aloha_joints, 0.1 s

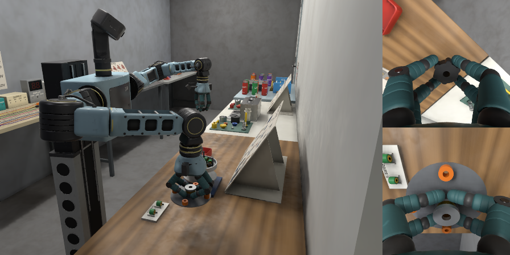R joints 113 71 -117 104 -84 83 -140, 455 -352 94, 0 0 -100, 99 -16 0, 2, tips 19 -9 107, 19 9 107, -19 13 108, -19 -12 108. L joints 138 81 -125 114 -78 99 151, 397 367 183, 0 0 -100, -49 87 0, 18, tips 19 15 129, 19 -20 131, -19 -14 129, -19 20 130. Torso joints 644. Base. Camera 570 -1043 517, -15 94 -30, 99 16 0
[2.416, 1.408, -2.188, 1.991, -1.365, 1.720, 2.637, 0.16, 0.019, 0.015, 0.129, 0.019, -0.020, 0.131, -0.019, -0.014, 0.129, -0.019, 0.020, 0.130, 1.981, 1.233, -2.047, 1.818, -1.460, 1.452, -2.435, 0.02, 0.019, -0.009, 0.107, 0.019, 0.009, 0.107, -0.019, 0.013, 0.108, -0.019, -0.012, 0.108, 0.644, 0.000, 0.000, 0.000]

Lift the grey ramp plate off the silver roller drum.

[2.417, 1.409, -2.188, 1.992, -1.365, 1.720, 2.638, 0.03, 0.019, 0.014, 0.129, 0.020, -0.012, 0.129, -0.018, -0.013, 0.128, -0.018, 0.011, 0.128, 1.937, 1.254, -2.067, 1.797, -1.496, 1.401, -2.473, 0.00, 0.019, -0.007, 0.106, 0.019, 0.004, 0.104, -0.019, 0.007, 0.104, -0.019, -0.006, 0.104, 0.644, 0.000, 0.000, 0.000]
